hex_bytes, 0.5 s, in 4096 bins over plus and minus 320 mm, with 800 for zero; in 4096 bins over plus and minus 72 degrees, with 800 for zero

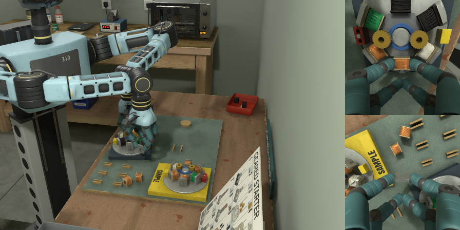R -100 613 977, 0 100 0, -85 0 52, 18, tips 19 -17 130, 19 17 130, -19 5 130, -19 -4 131. L -159 668 1171, 3 100 3, -100 3 4, 17, tips 18 16 129, 19 -17 130, -19 -5 130, -19 5 130. Base. Camera 733, 0 46 89, 100 1 0

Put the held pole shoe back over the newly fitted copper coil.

8037FE801800800800F7F8008008008008008008008008008008008007EE7F67C3800800800AFF80086D81680076782480074A8318008BC830800800800
